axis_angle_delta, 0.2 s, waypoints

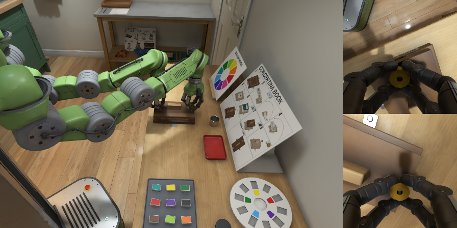R 705 -195 862, 0 0 -100, 95 -32 0, 3, tips 19 -11 144, 18 8 146, -18 6 146, -18 -6 146. L 577 -79 860, 0 0 -100, 92 40 0, 5, tips 19 10 145, 18 -11 146, -18 -6 146, -18 6 147. Base. Camera 92 -711 1539, 50 54 -68, 75 -66 3

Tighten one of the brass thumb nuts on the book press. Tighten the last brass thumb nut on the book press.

right position: -0.2 0.1 0.1; rotation: 0.00 0.00 -1.00 28.5; gripper: 0.0; thumb: 0.0 0.4 -0.2; index: 0.0 -1.3 -0.6; middle: 0.0 -1.3 -0.6; ring: 0.0 1.0 -0.5
left position: -0.1 0.0 0.0; rotation: 0.00 0.00 -1.00 28.0; gripper: 0.0; thumb: 0.0 -0.6 -0.3; index: 0.0 1.0 -0.5; middle: 0.0 1.1 -0.5; ring: 0.0 -1.5 -0.6
base: 0.0 0.0 0.0
